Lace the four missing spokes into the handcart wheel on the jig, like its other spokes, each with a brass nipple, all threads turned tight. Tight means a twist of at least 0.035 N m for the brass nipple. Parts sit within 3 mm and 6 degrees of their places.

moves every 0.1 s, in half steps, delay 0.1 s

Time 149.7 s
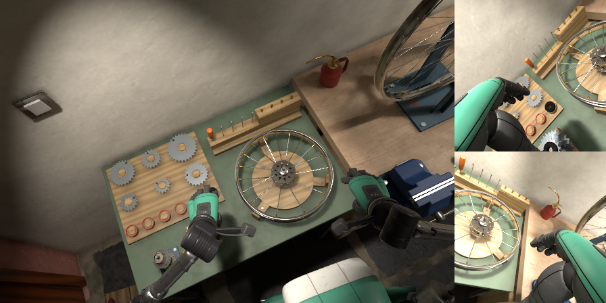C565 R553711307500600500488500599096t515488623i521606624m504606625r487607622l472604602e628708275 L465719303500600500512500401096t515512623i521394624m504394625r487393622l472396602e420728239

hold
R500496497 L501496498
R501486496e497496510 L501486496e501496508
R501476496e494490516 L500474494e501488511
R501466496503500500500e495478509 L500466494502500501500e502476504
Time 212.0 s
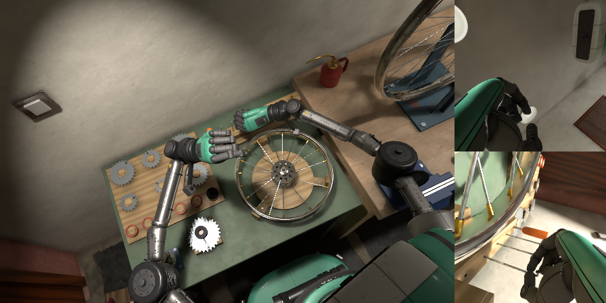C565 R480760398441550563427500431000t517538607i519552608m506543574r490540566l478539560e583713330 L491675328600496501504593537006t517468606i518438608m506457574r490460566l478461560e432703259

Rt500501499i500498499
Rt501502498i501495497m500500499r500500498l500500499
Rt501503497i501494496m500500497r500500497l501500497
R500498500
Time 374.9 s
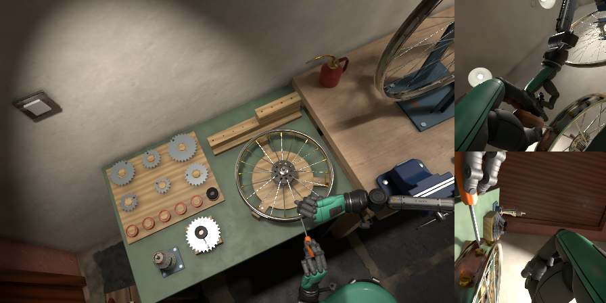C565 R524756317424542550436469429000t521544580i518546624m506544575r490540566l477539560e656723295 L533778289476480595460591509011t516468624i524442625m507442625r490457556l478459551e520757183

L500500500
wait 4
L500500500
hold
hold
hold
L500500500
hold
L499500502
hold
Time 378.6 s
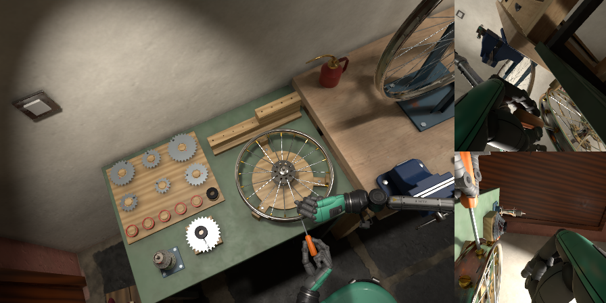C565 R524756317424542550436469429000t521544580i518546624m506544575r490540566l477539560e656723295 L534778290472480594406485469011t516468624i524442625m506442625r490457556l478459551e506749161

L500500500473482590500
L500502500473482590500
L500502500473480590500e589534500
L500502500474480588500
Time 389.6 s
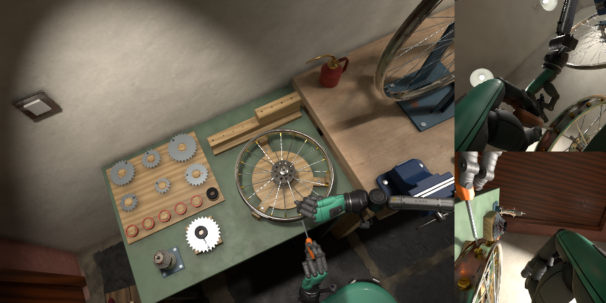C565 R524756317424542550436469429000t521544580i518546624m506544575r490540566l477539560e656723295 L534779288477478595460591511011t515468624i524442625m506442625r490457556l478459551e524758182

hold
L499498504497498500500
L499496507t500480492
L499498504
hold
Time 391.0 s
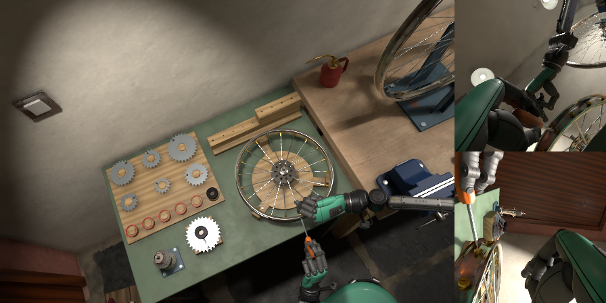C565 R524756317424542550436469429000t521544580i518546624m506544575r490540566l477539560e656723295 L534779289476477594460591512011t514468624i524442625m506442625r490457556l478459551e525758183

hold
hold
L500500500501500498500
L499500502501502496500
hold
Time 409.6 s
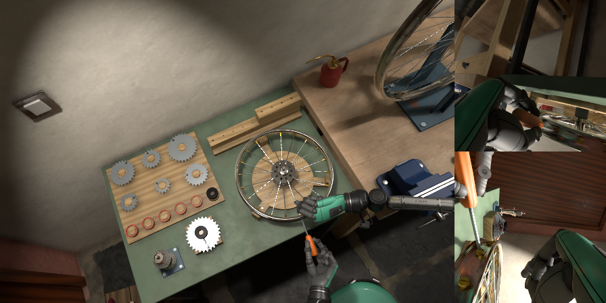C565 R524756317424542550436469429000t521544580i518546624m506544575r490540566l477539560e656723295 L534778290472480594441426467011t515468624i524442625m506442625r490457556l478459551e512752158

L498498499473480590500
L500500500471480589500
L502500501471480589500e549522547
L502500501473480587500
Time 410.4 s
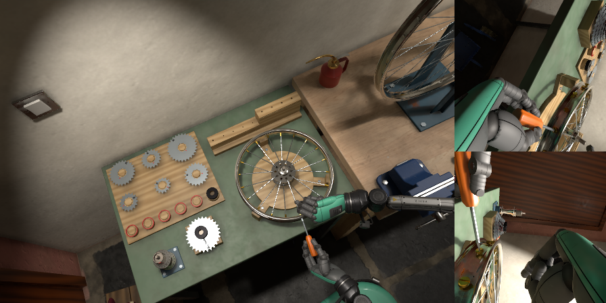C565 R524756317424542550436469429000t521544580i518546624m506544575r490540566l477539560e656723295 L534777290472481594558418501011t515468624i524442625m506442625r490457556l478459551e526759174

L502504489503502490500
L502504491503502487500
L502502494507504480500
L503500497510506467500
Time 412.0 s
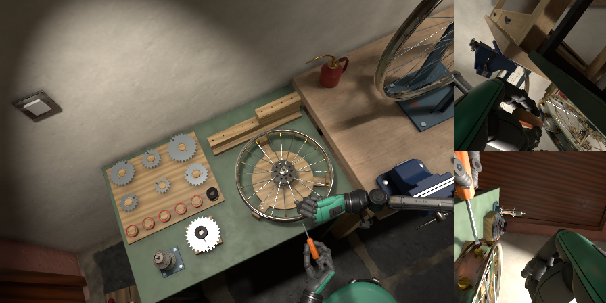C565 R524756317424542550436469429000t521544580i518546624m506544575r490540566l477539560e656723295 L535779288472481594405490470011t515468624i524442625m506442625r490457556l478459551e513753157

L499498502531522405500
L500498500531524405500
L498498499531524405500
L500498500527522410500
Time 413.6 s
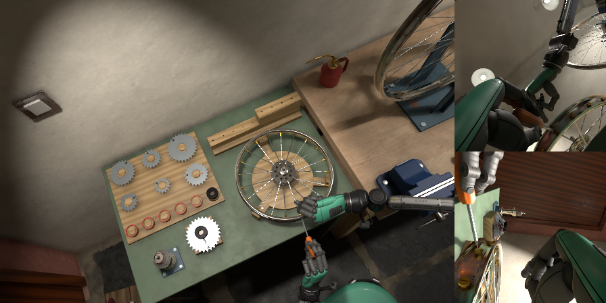C565 R524756317424542550436469429000t521544580i518546624m506544575r490540566l477539560e656723295 L534779289477477594460591512011t515468624i524442625m506442625r490457556l478459551e527759183

hold
L498500499
L497500500501500498500
hold
L499500502501500498500
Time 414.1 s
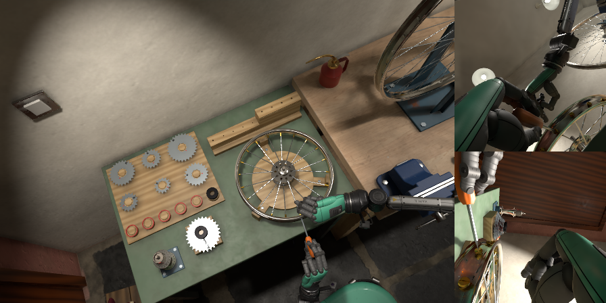C565 R524756317424542550436469429000t521544580i518546624m506544575r490540566l477539560e656723295 L534779289476476594461591513011t515468624i524442625m506442625r490457556l478459551e528759183

L500500500500500500500
L500498500499500504500
L500498500499500502500
L500500500501500496500
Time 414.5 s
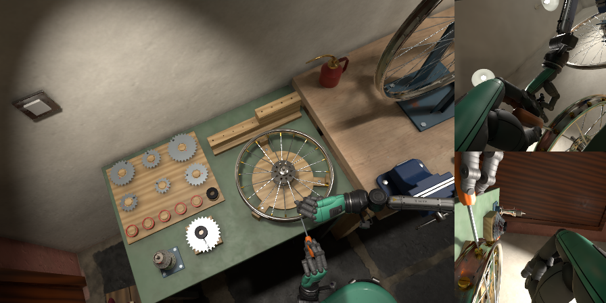C565 R524756317424542550436469429000t521544580i518546624m506544575r490540566l477539560e656723295 L533779289477476594460591513011t515468624i524442625m506442625r490457556l478459551e527759183

L500500503
L500498503499500502500
L500498503498500509500
L500500500497498513500
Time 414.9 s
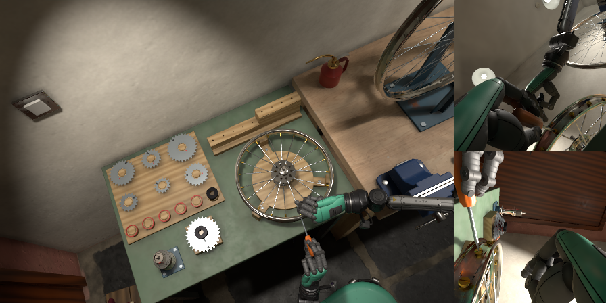C565 R524756317424542550436469429000t521544580i518546624m506544575r490540566l477539560e656723295 L533779290477477594460591512011t515468624i524442625m506442625r490457556l478459551e528759184

L497500500494496519500
L497500500495494522500
L500498500497496516500
hold
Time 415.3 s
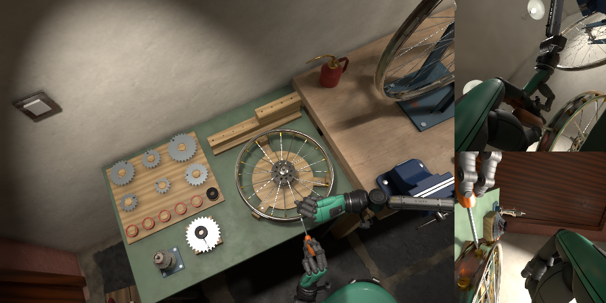C565 R524756317424542550436469429000t521544580i518546624m506544575r490540566l477539560e656723295 L533779290477477594449586509011t515468624i524442625m506442625r490457556l478459551e525759181

hold
L502498501496496517500
L502498501487490539500e467492471
L502498501481482562500
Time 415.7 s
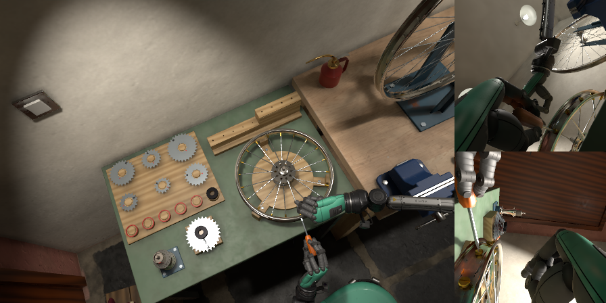C565 R524756317424542550436469429000t521544580i518546624m506544575r490540566l477539560e656723295 L533779290477477594442581506011t515468624i524442625m506442625r490457556l478459551e524758180

L502498501476478580500
L500498500473478587500t502480493i497512495m500510495
L500496500473480590500
L500498500471482592500
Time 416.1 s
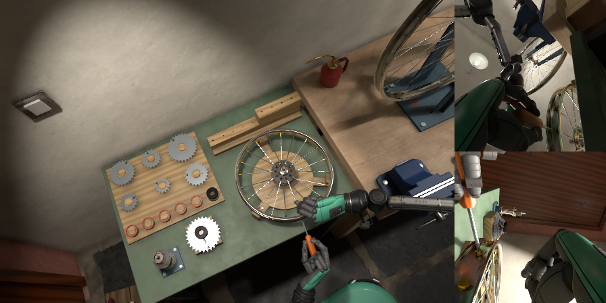C565 R524756317424542550436469429000t521544580i518546624m506544575r490540566l477539560e656723295 L534778290474480595407530481011t515468624i523442625m506442625r490457556l478459551e514755167

L500498500473482590500
L498498499471482589500
L498500499471482589500
L498500499473480590500
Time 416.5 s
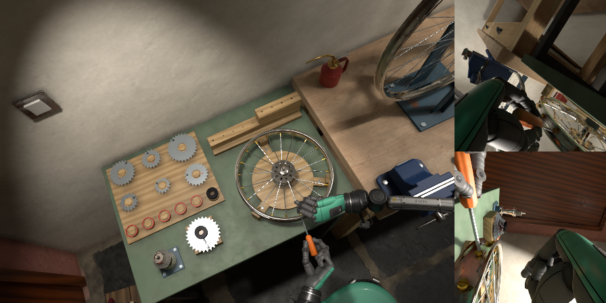C565 R524756317424542550436469429000t521544580i518546624m506544575r490540566l477539560e656723295 L534778290475482595414460469011t515468624i523441625m506442625r490457556l478459551e509751159

L500500500473480590500e496502517
L500500500471480589500
L498500499471480589500
L498500499471480589500
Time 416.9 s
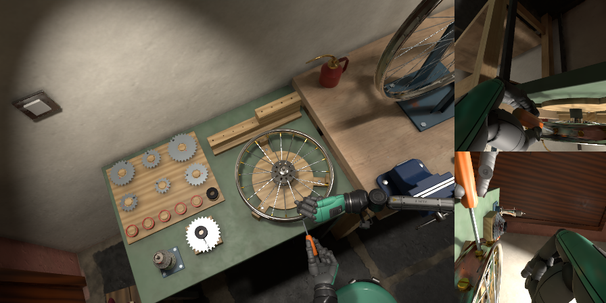C565 R524756317424542550436469429000t521544580i518546624m506544575r490540566l477539560e656723295 L534778290473483595464411473011t515468624i523441625m506442625r490457556l478459551e507751162

L500500500471480589500e544526551
L503500500471478589500
L503500500473480587500
L500502500478484571500
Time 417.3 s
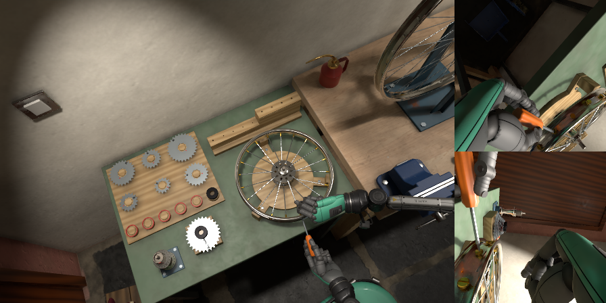C565 R524756317424542550436470429000t521544580i518546624m506544575r490540566l477539560e656723295 L533778290471483594524403490011t515468624i523441625m506442625r490457556l478459551e515755172

L500502500484488549500t500480493m500509496
L502502494493494520500
L505502491501498498500
L502504491503500490500
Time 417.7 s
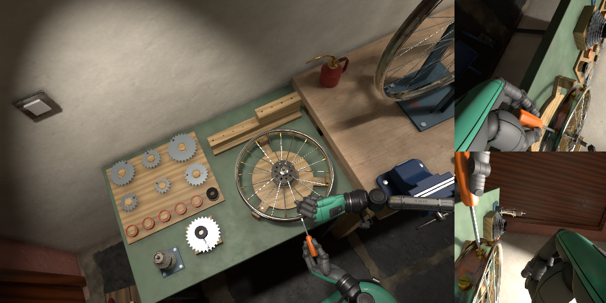C565 R524756317424542550436469429000t521544580i518546624m506544575r490540566l477539560e656723295 L534778289470483594558419504011t514468624i523442625m506442625r490457556l478459551e520757179

L501504493503502487500
L501502493505504478500
L501500496510508467500
L498500499518512442500
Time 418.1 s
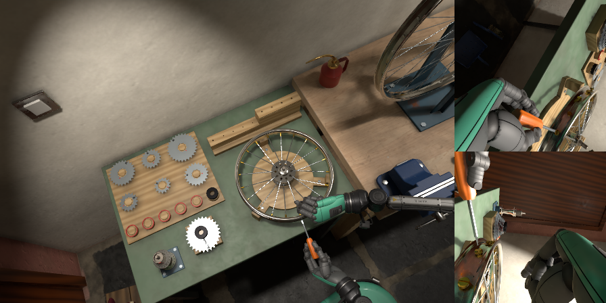C565 R524756317424542550436469429000t521544580i518546624m506544575r490540566l477539560e656723295 L534778288469483594549413501011t514468624i523442625m506442625r490457556l478459551e519757176

L497502500525518416500
L498500499530520404500
L498500499531522403500
L500500500530522404500
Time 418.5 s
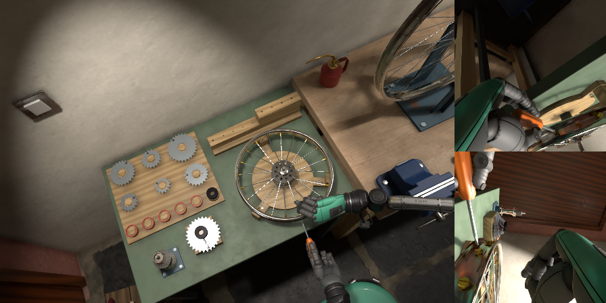C565 R524756317424542550436469429000t521544580i518546624m506544575r490540566l477539560e656723295 L534779288471484594495402481011t514468624i523442625m506442625r490457556l478459551e511753166

L500500500528522403500
L500500500529522401500
L500500500531522403500
L500502500530520404500
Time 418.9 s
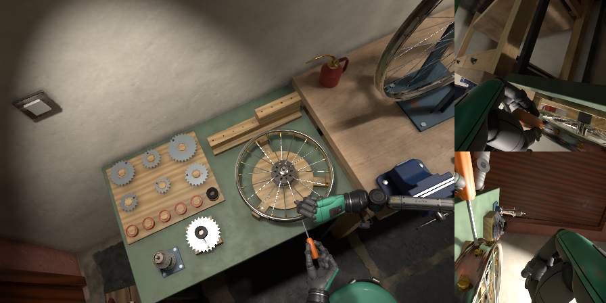C565 R524756317424542550436469429000t521544580i518546624m506544575r490540566l477539560e656723295 L534779288474483595423445469011t514468624i523442625m506442625r490457556l478459551e507749157

L497502500530520404500e521518518
L499502502531520403500t502480493i499511496
L499500502531520403500
L500498500531522405500
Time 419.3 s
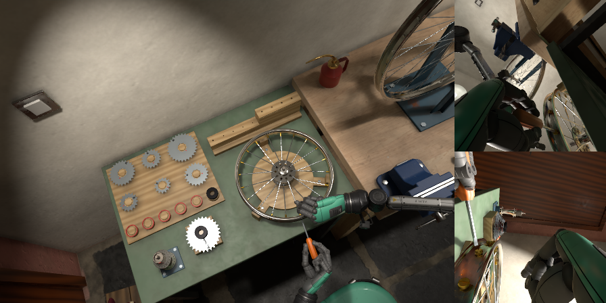C565 R524756317424542550436469429000t521544580i518546624m506544575r490540566l477539560e656723295 L534779288475481595404518478011t514468624i523442625m506442625r490457556l478459551e513753160

L500500500531524405500
L499500502531524405500
L500500500529522411500
L502498501518516439500
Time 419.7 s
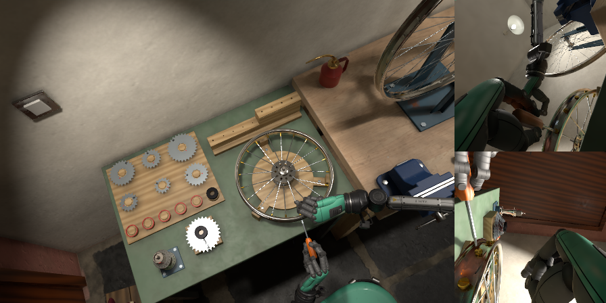C565 R524756317424542550436470429000t521544580i518546624m506544575r490540566l477539560e656723295 L534779288477477595439579504011t514468624i524442625m506442625r490457556l478459551e522758174

L502498504509508468500
L500498503
hold
L500498500500498500500
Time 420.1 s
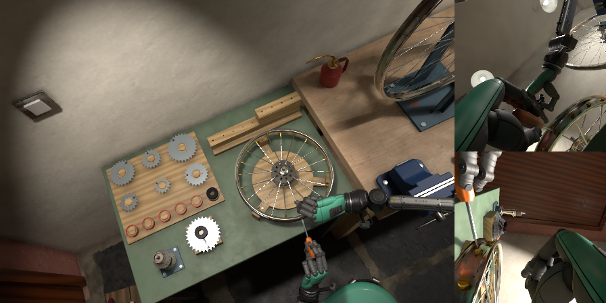C565 R524756317424542550436469429000t521544580i518546624m506544575r490540566l477539560e656723295 L534779288477476594459590512011t514468624i524442625m506442625r490457556l478459551e528759182

hold
L502500501500500500500
hold
hold
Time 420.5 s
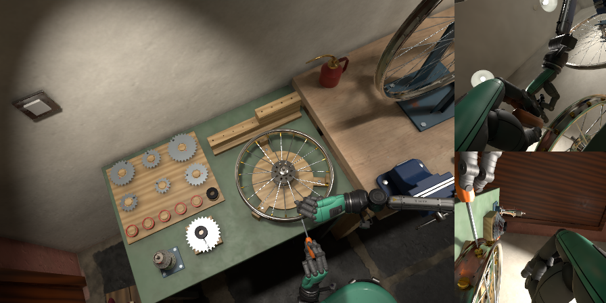C565 R524756317424542550436469429000t521544580i518546624m506544575r490540566l477539560e656723295 L534779288476477594459590512011t514468624i524442625m506442625r490457556l478459551e528759182

L500496503501500496500
L499496504499498492500
L500496503
hold
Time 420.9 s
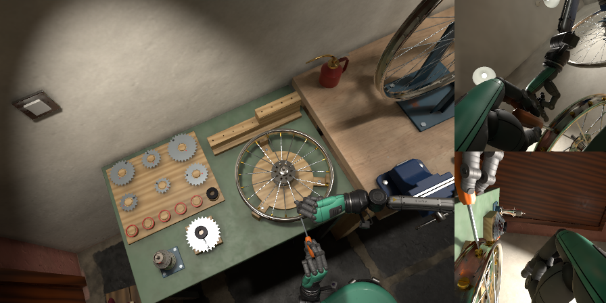C565 R524756317424542550436469429000t521544580i518546624m506544575r490540566l477539560e656723295 L534779289475478594462592512011t514468624i524442625m506442625r490457556l478459551e529760182

Lt503480493i497511496
hold
L500500500
hold
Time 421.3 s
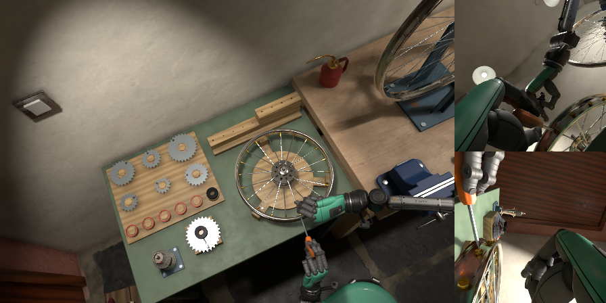C565 R524756317424542550436469429000t521544580i518546624m506544575r490540566l477539560e656723295 L534779289475478594462592512011t515468624i523442625m506442625r490457556l478459551e529760182

hold
hold
L502500501
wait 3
L500500500500502500500
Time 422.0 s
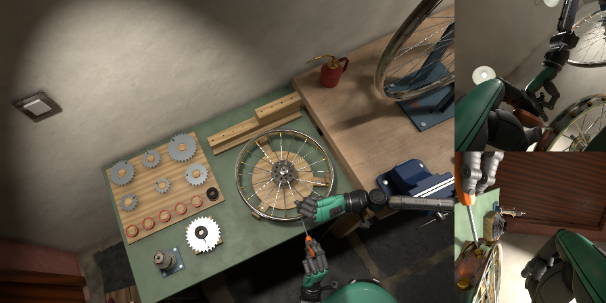C565 R524756317424542550436469429000t521544580i518546624m506544575r490540566l477539560e656723295 L534779289475478594462592512011t515468624i523441625m506442625r490457556l478459551e529760182

hold
L497498500500502497500
hold
L500498500499500502500
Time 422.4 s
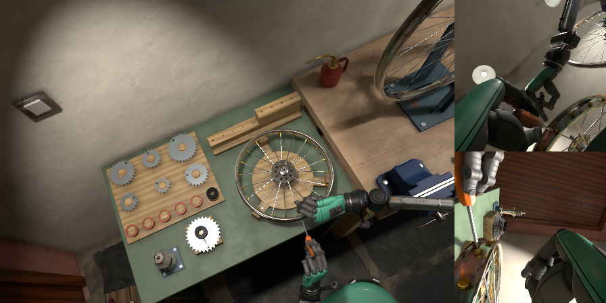C565 R524756317424542550436469429000t521544580i518546624m506544575r490540566l477539560e656723295 L534779289476478595463592512011t515468624i523441625m506442625r490457556l478459551e529760182

L502498501499498504500
L499500502502500501500
L499500502501500498500
L500498503499500504500
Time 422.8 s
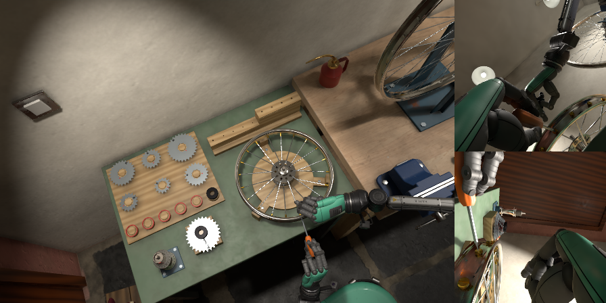C565 R524756317424542550436469429000t521544580i518546624m506544575r490540566l477539560e656723295 L534779289476478594462592512011t515468624i523441625m506442625r490457556l478459551e529760182

L500498503495498512500
L499498504494496519500
L497500503495494522500
L497498503497496516500
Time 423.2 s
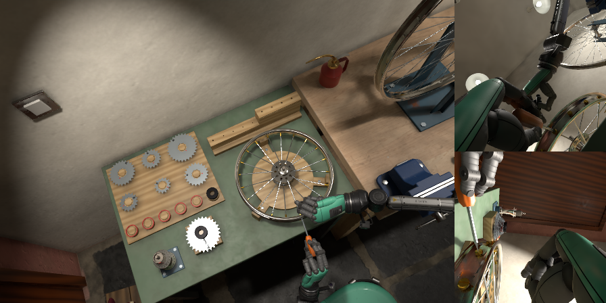C565 R524756317424542550436469429000t521544580i518546624m506544575r490540566l477539560e656723295 L534779290476478595455589509011t515468624i523441625m506442625r490457556l478459551e527759181

hold
hold
hold
L499500502502502491500
L498500499504504483500
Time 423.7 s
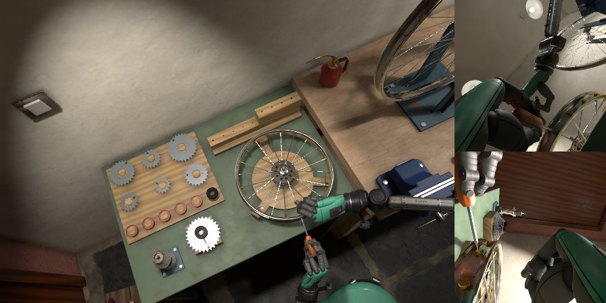C565 R524756317424542550436469429000t521544580i518546624m506544575r490540566l477539560e656723295 L534779290476478595449586507011t515468624i523441625m506442625r490457556l478459551e526759180

L501498498504504480500
L501500498504504483500
L500500497503502490500
hold
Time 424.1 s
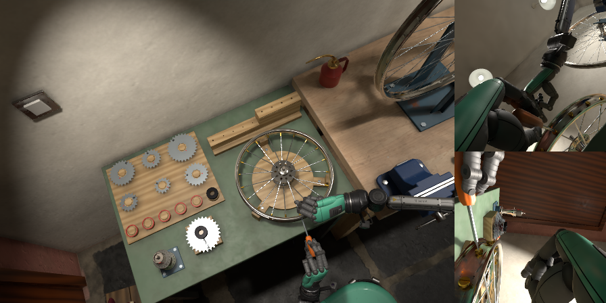C565 R524756317424542550436469429000t521544580i518546624m506544575r490540566l477539560e656723295 L534779289476478595459591510011t515468624i523441625m506442625r490457556l478459551e529760181

hold
hold
Lt501480493i499511496
L500500503
L500500503500502497500
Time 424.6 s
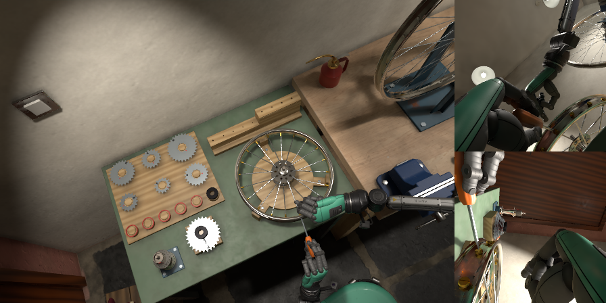C565 R524756317424542550436469429000t521544580i518546624m506544575r490540566l477539560e656723295 L534779289476478594462592512011t515468624i523441625m506442625r490457556l478459551e529760182

L499498502
L499498502499500502500
L499498502499498504500
L499498502502500501500
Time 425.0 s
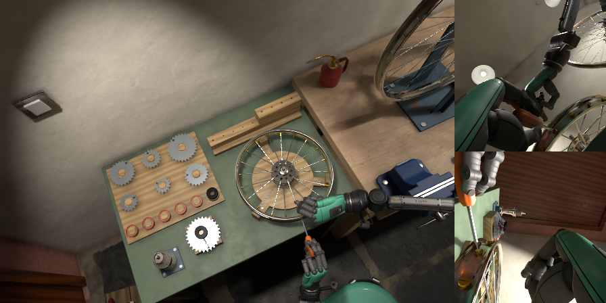C565 R524756317424542550436469429000t521544580i518546624m506544575r490540566l477539560e656723295 L534779289476478595462592512011t515468624i524442625m506442625r490457556l478459551e529760182

L499500502503500497500
L500500503500498503500
L499498504497498513500e484496497
L499498504493496520500
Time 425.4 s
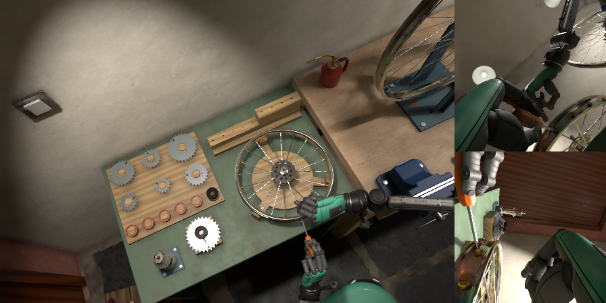C565 R524756317424542550436469429000t521544580i518546624m506544575r490540566l477539560e656723295 L534779290476477594461591512011t515468624i524442625m506442625r490457556l478459551e529760182

L497498503493494523500
L496498505495496515500
hold
L499498504
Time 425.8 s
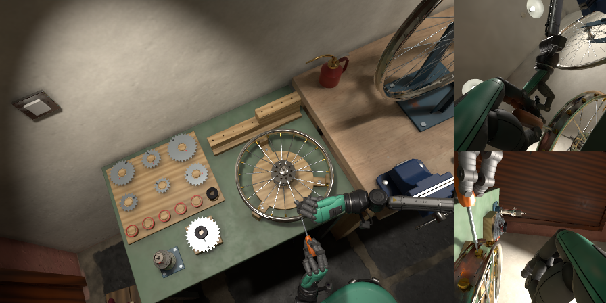C565 R524756317424542550436470429000t521544580i518546624m506544575r490540566l477539560e656723295 L533779290476478595449586507011t515468624i524442625m506442625r490457556l478459551e526759180

hold
hold
L499498502502502491500
L499498502504504483500
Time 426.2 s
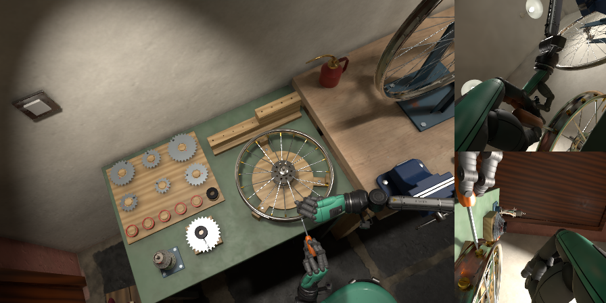C565 R524756317424542550436469429000t521544580i518546624m506544575r490540566l477539560e656723295 L534779289476478595450586507011t515468624i524442625m506442625r490457556l478459551e526759180

L500500500506504481500
L500500500504504483500
L500498500503502490500
hold
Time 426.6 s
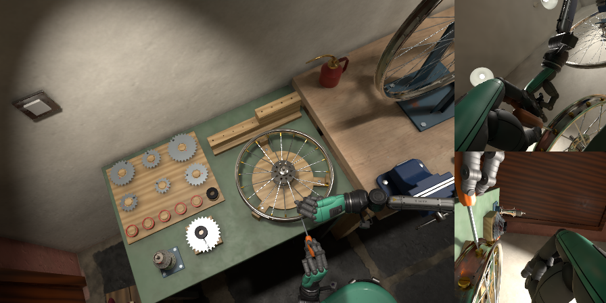C565 R524756317424542550436469429000t521544580i518546624m506544575r490540566l477539560e656723295 L534779289476478595461591511011t515468624i524442625m506442625r490457556l478459551e528759182

hold
L500500500
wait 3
L497500500
L497500500501500498500t503480493m500510495
hold
